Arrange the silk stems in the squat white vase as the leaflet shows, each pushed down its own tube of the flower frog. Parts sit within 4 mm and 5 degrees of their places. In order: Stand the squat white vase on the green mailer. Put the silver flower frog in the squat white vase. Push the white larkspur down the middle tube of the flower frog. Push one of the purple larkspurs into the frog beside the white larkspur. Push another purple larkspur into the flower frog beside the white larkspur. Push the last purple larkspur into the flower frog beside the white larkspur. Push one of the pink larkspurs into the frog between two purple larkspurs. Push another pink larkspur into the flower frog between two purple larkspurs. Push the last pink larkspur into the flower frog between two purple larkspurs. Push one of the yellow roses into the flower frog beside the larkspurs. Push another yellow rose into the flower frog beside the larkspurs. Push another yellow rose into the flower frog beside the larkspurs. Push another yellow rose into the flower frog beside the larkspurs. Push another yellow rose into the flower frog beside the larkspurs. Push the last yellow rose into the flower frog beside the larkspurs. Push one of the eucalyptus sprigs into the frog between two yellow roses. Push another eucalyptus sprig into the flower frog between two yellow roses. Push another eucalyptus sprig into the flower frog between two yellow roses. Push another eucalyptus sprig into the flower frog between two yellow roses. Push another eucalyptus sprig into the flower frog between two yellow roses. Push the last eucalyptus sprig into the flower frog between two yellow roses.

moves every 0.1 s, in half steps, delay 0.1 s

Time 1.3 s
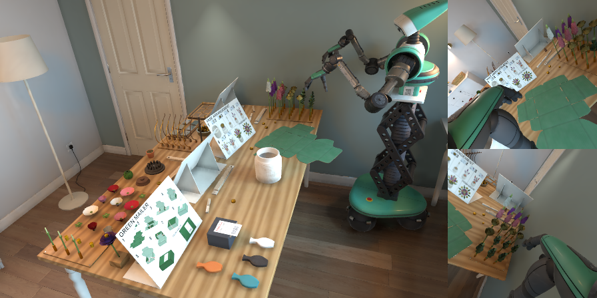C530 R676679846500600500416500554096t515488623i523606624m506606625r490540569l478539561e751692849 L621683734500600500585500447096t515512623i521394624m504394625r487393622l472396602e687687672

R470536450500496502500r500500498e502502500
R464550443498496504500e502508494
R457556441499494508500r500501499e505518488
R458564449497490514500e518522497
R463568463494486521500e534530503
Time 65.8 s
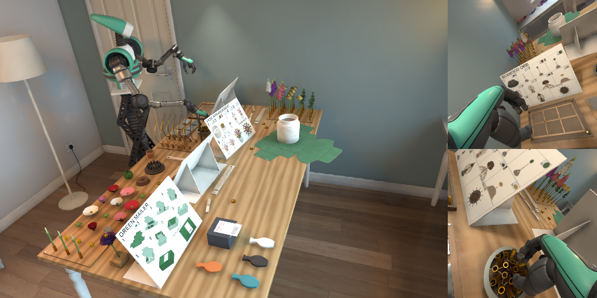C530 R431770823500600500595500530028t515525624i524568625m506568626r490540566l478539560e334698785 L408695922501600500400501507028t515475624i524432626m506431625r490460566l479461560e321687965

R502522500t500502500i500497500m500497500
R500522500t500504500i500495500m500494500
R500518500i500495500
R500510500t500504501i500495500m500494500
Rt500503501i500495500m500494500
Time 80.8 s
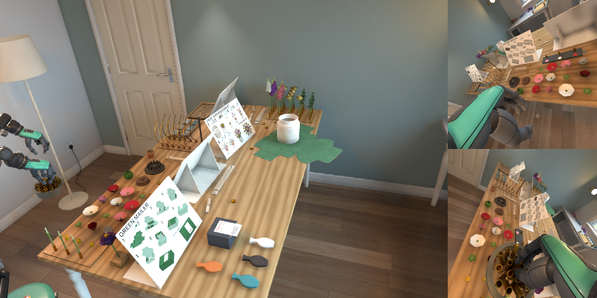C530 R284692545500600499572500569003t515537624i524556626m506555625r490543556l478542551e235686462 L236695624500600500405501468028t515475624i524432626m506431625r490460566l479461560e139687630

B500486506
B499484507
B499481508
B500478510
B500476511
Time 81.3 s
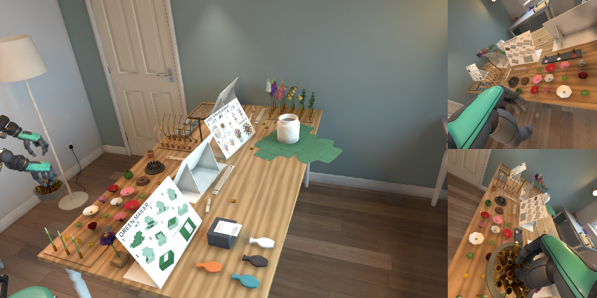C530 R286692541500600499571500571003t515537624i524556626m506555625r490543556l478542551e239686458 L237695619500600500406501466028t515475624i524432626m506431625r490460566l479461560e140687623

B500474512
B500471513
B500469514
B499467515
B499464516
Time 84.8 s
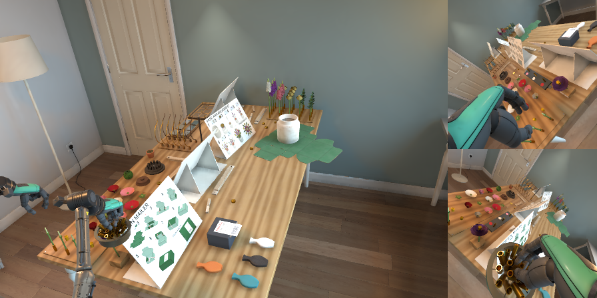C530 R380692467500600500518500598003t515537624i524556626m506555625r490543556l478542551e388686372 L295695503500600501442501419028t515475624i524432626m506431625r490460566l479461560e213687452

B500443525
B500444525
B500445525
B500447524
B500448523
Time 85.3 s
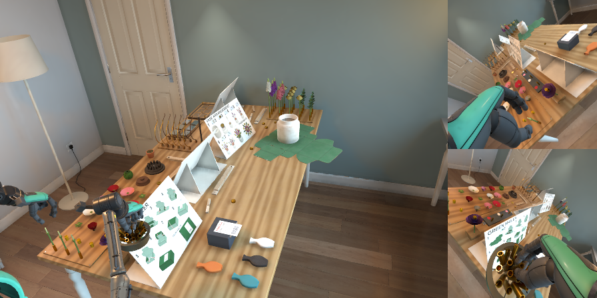C530 R401692461500600500507500600003t515537624i524556626m506555625r490543556l478542551e421686367 L312695488500600501451501413028t515475624i524432626m506431625r490460566l479461560e238687426

B500450523
B500451522
B500453521
B499455520
B499457519
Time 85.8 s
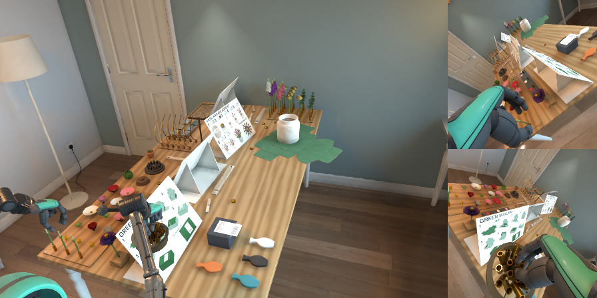C530 R415692458500600500500500600003t515537624i524556626m506555625r490543556l478542551e440686366 L325695478500600501458501409028t515475624i524432626m506431625r490460566l479461560e253687412

B500458519
B500460518
B500463517
B500465516
B500467514
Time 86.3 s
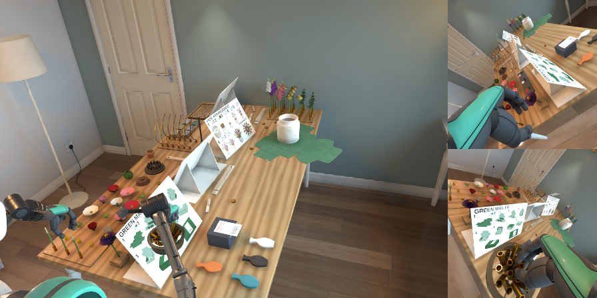C530 R429692456500600500493500600003t515537624i524556626m506555625r490543556l478542551e460686366 L338695469500600501464501407028t515475624i524432626m506431625r490460566l479461560e271687399

B499470513
B499472513
B500474512
B500477510
B500480509
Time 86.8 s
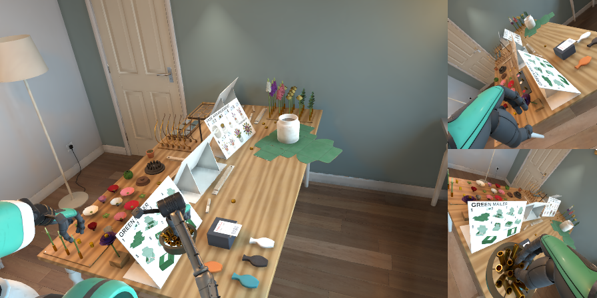C530 R440692455500600500487500599003t515537624i524556626m506555625r490543556l478542551e477686367 L348695463500600501469501405028t515475624i524432626m506431625r490460566l479461560e286687389

Rt500509497i499495498m500494497 B500482508
B500485507
B499488506
B499490504
B500492503
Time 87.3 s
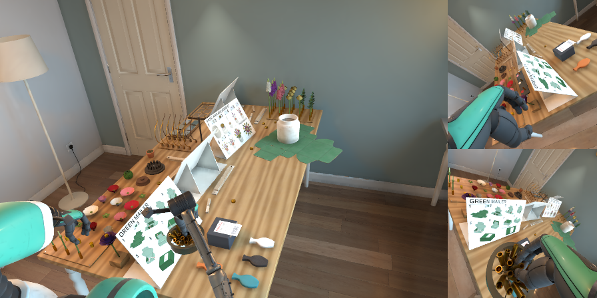C530 R445692455500600500485500599003t515537624i524555625m506554625r490543556l478542551e483686367 L353695461500600501472501404028t515475624i524432626m506431625r490460566l479461560e292687386

B500495502
hold
B500499501
B500497503
B500494505
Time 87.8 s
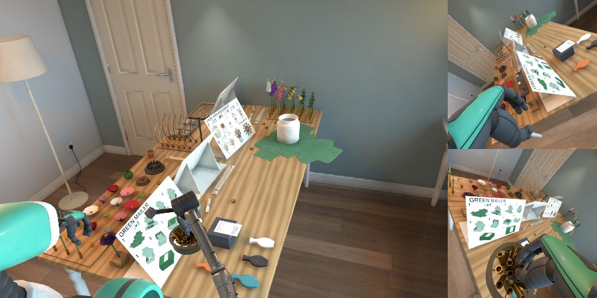C530 R447692455500600500484500599003t515537624i524555625m506554625r490543556l478542551e485686368 L354695460500600501472501404028t515475624i524432626m506431625r490460566l479461560e294687384

B500491506
B500488508
B500485511
B500482513
B500479514
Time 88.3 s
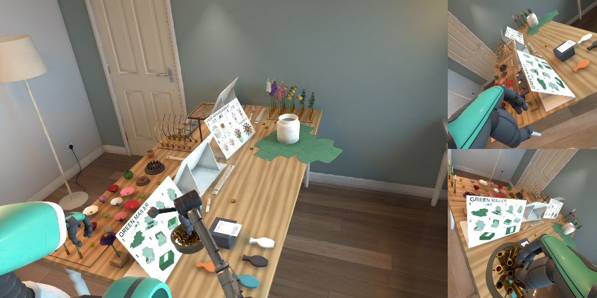C530 R449692456500600500481500598003t515537624i524555625m506554625r490543556l478542551e492686370 L357695458500600501476501403028t515475624i524432626m506431625r490460566l479461560e300687379

B500477516
B500475518
B500472520
B500469522
B500467524
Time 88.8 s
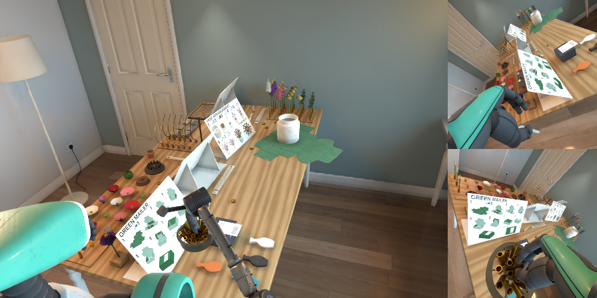C530 R454692457500600500474500597003t515537624i524555625m506554625r490543556l478542551e504686375 L362695453500600501482501402028t515475624i524432626m506431625r490460566l479461560e311687371

B501465525
B501462527
B500460528
B500458530
B501456531
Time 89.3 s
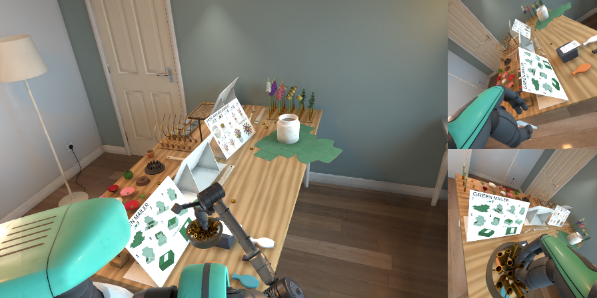C530 R462692460500600500465500594003t515537624i524555625m506554625r490543556l478542551e517686382 L370695448500600501491501400028t515475624i524432626m506431625r490460566l479461560e325687362

B501454533
B501452534
B501450535
B501449536
B501448538
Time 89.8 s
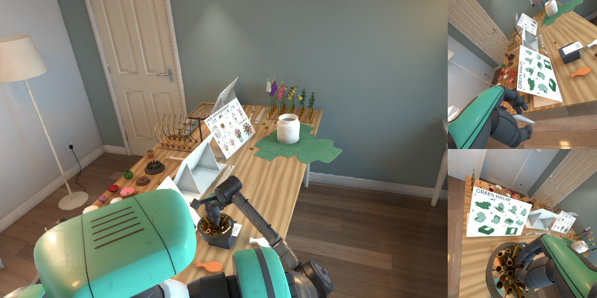C530 R472692466500600500453500588003t515537624i524555625m506554625r490543556l478542551e540686398 L383695441500600501505501400028t515475624i524432626m506431625r490460566l479461560e354687349

Rt502510497i499496499 B501446539
B501444540
B501443540
B501442541
B501441542
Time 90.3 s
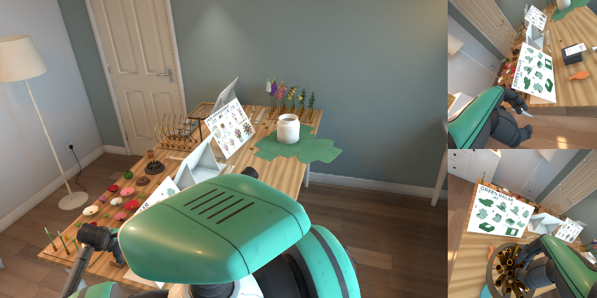C530 R483692474500600500440500580003t516537624i524556626m506554625r490543556l478542551e560686417 L398695436500600501520501402028t515475624i524432626m506431625r490460566l479461560e383687340

B502440543
B502440543
B501439543
B501438544
B502438544
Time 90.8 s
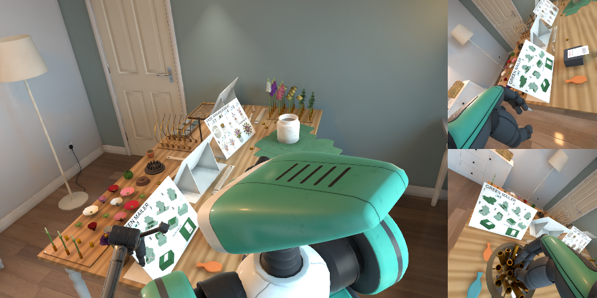C530 R491692483500600500429500570003t516537624i524556626m506554625r490543556l478542551e574686435 L414695433500600500534501406028t515475624i524432626m506431625r490460566l479461560e410687336

B502438544
B501438544
B501438545
B502438545
B502438544
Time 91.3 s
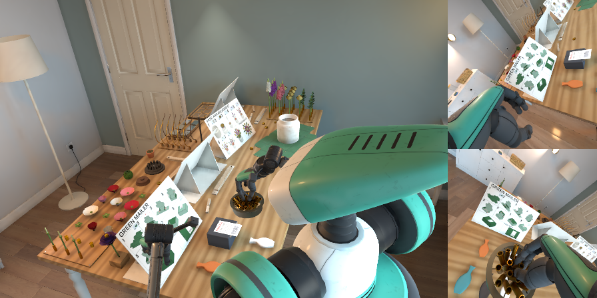C530 R500692495500600500418500557003t516537624i524556626m506554625r490543556l478542551e590686462 L432695432499600500550501413028t515475624i524432626m506431625r490460566l479461560e444687336

B501439543
B501439543
B502440543
B502441542
B501442542
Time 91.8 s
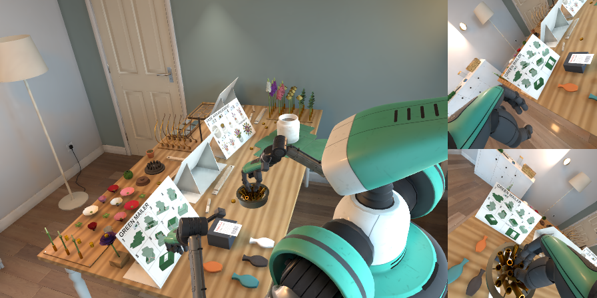C530 R506692508500600500410500543003t516537624i524556626m506554625r490543556l478542551e600686490 L449695435499600500563501423028t515475624i524432626m506431625r490460566l479461560e477687342

Rt500509496 B501442541
B501444540
B501445539
B501446538
B501448537
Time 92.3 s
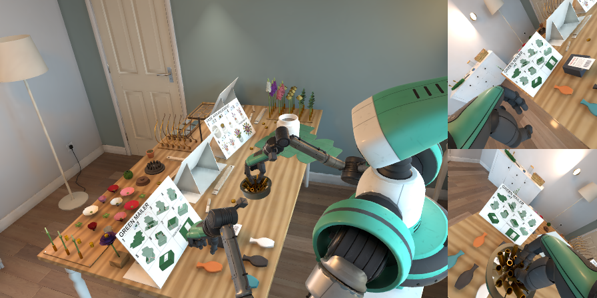C530 R510692520500600500404500528003t515537624i524556626m506554625r490543556l478542551e605686518 L465695440499600500575501433028t515475624i524432626m506431625r490460566l479461560e507687352

B501450536
B501451535
B501453533
B501455532
B501457531
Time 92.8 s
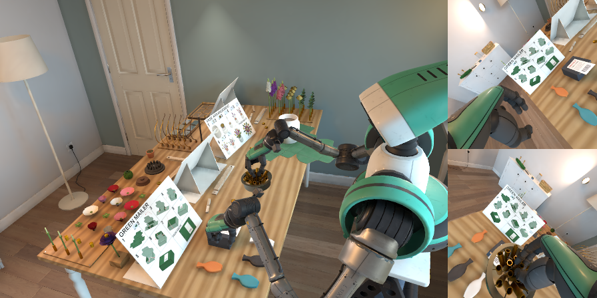C530 R511692532500600500401500515003t515537624i524556626m506554625r490543556l478542551e606686542 L478695446499600500583501444028t515475624i524432626m506431625r490460566l479461560e531687365

B500459529
B500461527
B500463526
B500466525
B500468523
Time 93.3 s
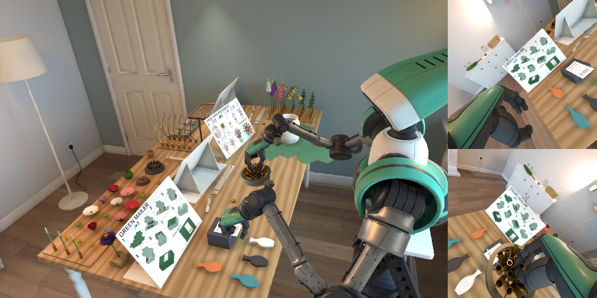C530 R512692542500600500400500503003t515537624i524556626m506554625r490543556l478542551e604686565 L488695453499600500589501454028t515475624i524432626m506431625r490460566l479461560e553687380

B501471521
B500473519
B500476517
B500478515
B500481513
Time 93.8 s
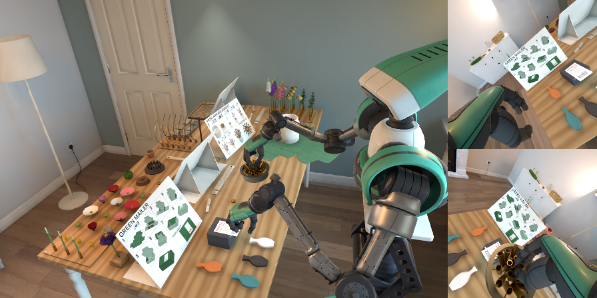C530 R511692549500600500400500496003t515537624i524556626m506554625r490543556l478542551e602686578 L494695458499600500592501461028t515475624i524432626m506431625r490460566l479461560e563687389

B500484512
B500487510
B500489508
B500492506
Rt500508498i499495498 B500495503
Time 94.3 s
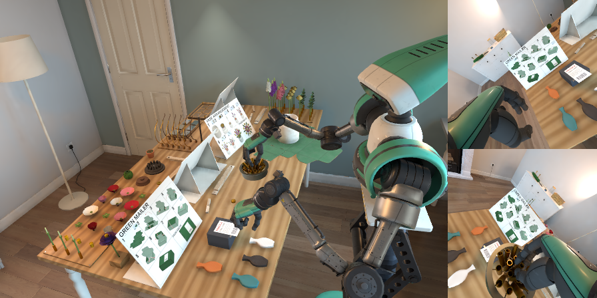C530 R510692552500600500400500492003t515537624i524556626m506554625r490543556l478542551e601686583 L497695460499600500593501464028t515475624i524432626m506431625r490460566l479461560e568687393

hold
hold
hold
hold
B499499500
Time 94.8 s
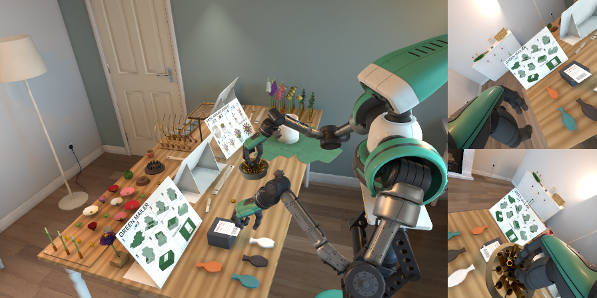C530 R510692552500600500400500492003t515536624i524555625m506554625r490543556l478542551e600686584 L498695460499600500594501465028t515475624i524432626m506431625r490460566l479461560e569687394

B498497501
B498494502
B497492502
B496491503
B495490504
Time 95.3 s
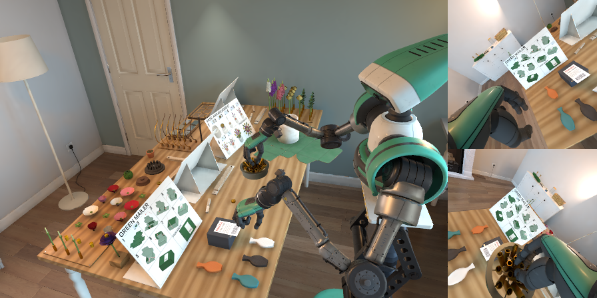C530 R512692553500600500400500491003t515536624i524555625m506554625r490543556l478542551e602686586 L499695462499600500594501465028t515475624i524432626m506431625r490460566l479461560e570687396

B494487504
B493485504
B492483505
B492482506
B491480506
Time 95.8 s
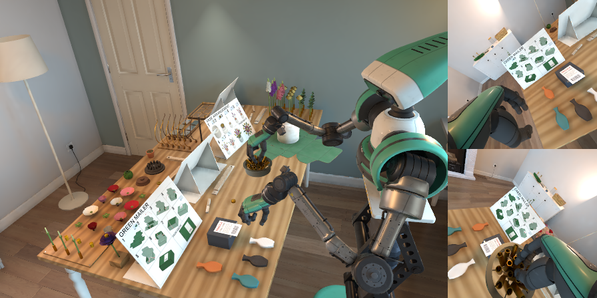C530 R516692559500600500401500489003t515536624i524555625m506554625r490543556l478542551e606686594 L505695467499600500594501467028t515475624i524432626m506431625r490460566l479461560e579687403

B490478507
B489476508
B488475508
B488473508
Rt501510497 B487471509
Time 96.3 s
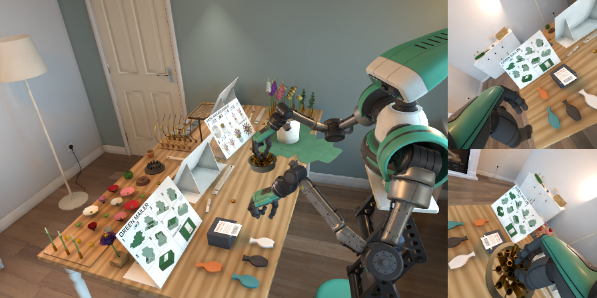C530 R523692567500600500401500487003t515536624i524555625m506554625r490543556l478542551e612686605 L515695475499600500595501470028t515475624i524432626m506431625r490460566l479461560e590687413

B486469509
B485468509
B485467510
B485465511
B484464511
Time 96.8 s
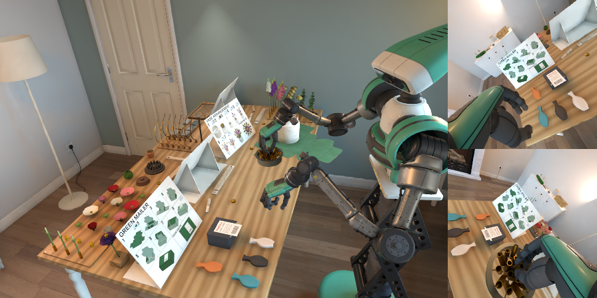C530 R531692577500600500401500484003t515536624i524555625m506554625r490543556l478542551e618686616 L526695485499600500596501473028t515475624i524432626m506431625r490460566l479461560e602687425

B483463512
B482461512
B482460512
B482459513
B481458513
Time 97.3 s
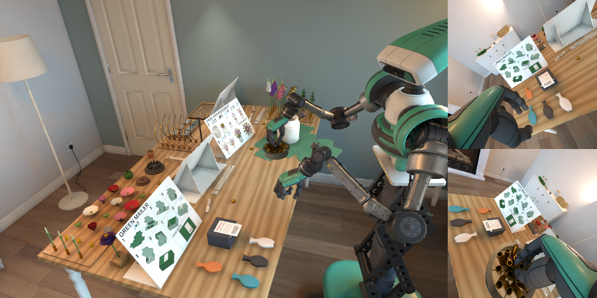C530 R542692592500600500402500479003t515536624i524555625m506554625r490543556l478542551e628686638 L541695500499600500597501478028t515475624i524432626m506431625r490460566l479461560e622687446

B480457513
B480456514
B480454514
B480454514
B479454514
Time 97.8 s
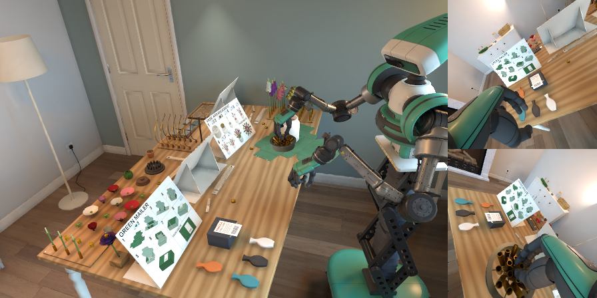C530 R551692607500600500403500474003t515536624i524555625m506554625r490543556l478542551e634686655 L555695515499600500598501482028t515475624i524432626m506431625r490460566l479461560e637687462

B479453515
B479452515
B478451515
B478451515
B478451515
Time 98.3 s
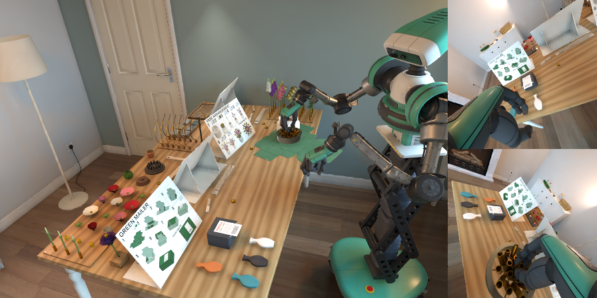C530 R562692626500600500405500469003t515536624i524555625m506554625r490543556l478542551e642686678 L571695534499600500599501488028t515475624i524432626m506431625r490460566l479461560e656687486

B478450515
B477450515
B478450515
B478450516
B478450516
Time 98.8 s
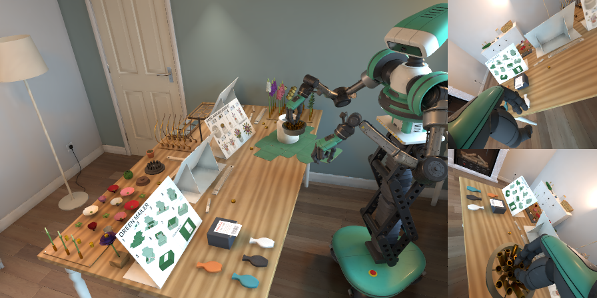C530 R573692648500600500407500463003t515536624i524555625m506554625r490543556l478542551e650686708 L588695557499600500600501494028t515475624i524432626m506431625r490460566l479461560e677687517

B477450515
B478450515
B478451515
B478451515
B478451515
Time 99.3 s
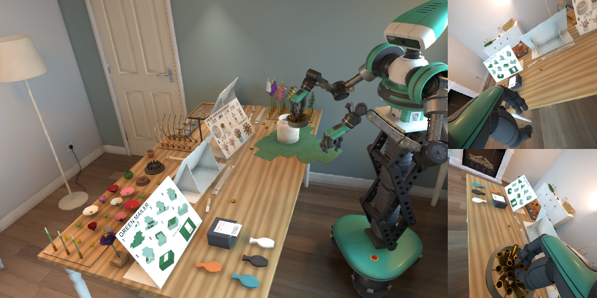C530 R581692667500600500409500458003t515536624i524555625m506554625r490543556l478542551e654686728 L601695576499600500600501499028t515475624i524432626m506431625r490460566l479461560e690687539

B478452515
B478452515
B479452515
B480453514
B480455514
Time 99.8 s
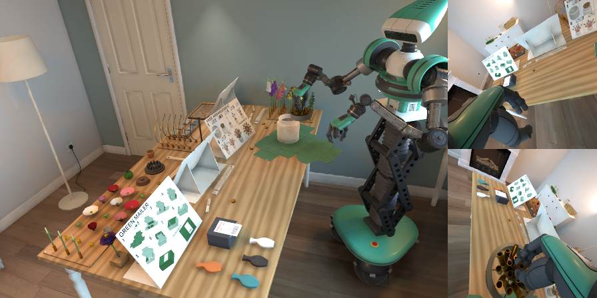C530 R589692687500600500412500453003t515536624i524555625m506554625r490543556l478542551e658686752 L613695598499600500600501505028t515475624i524432626m506431625r490460566l479461560e705687566

B480455514
B480456514
B480457513
B481458513
B482459513
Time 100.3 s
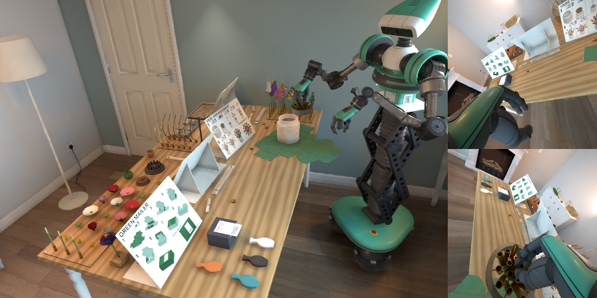C530 R594692706500600500414500448003t515536624i524555625m506554625r490543556l478542551e661686775 L624695619499600500599501510028t515475624i524432626m506431625r490460566l479461560e717687591

B482460512
B482461512
B483463512
B484464511
B484465510
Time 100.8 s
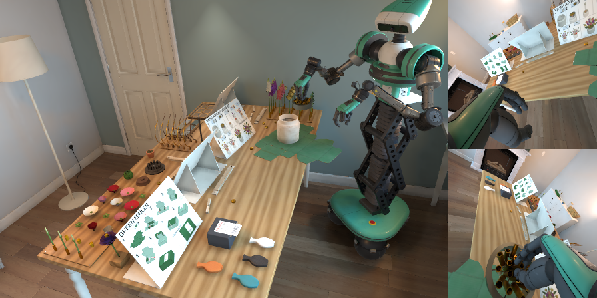C530 R599692725500600500417500444003t515536624i524555625m506554625r490543556l478542551e662686799 L633695639499600499599501515028t515475624i524432626m506431625r490460566l479461560e728687618

B485467510
B486469510
B486470509
B487471509
B488473509
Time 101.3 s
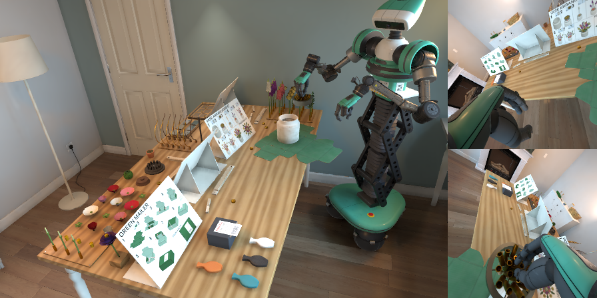C530 R602692738500600500419500441003t515536624i524555625m506554625r490543556l478542551e662686812 L638695653500600500598501519028t515475624i524432626m506431625r490460566l479461560e733687634

B489475508
Rt502510497 B489476507
B490478506
B491480506
B492482506
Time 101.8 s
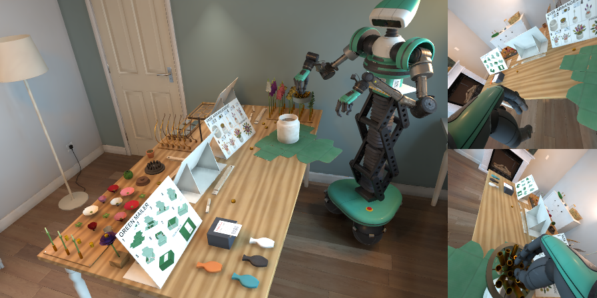C530 R603692749500600500421500439003t516537624i524555625m506554625r490543556l478542551e661686825 L643695666500600499598501522028t515475624i524432626m506431625r490460566l479461560e738687649

B492483505
B493485504
B494487504
B495490504
B496491503
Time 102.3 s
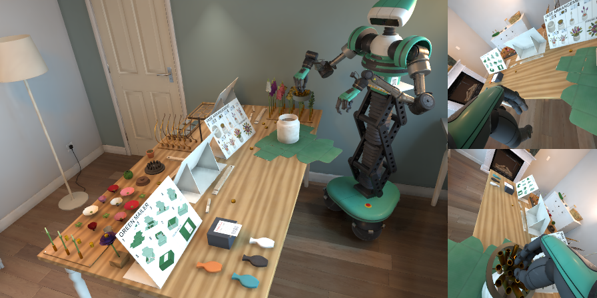C530 R604692757500600500422500437003t516537624i524555625m506554625r490543556l478542551e661686833 L645695674500600499597501523028t515475624i524432626m506431625r490460566l479461560e741687658

B497493502
B498495502
B498497501
hold
hold
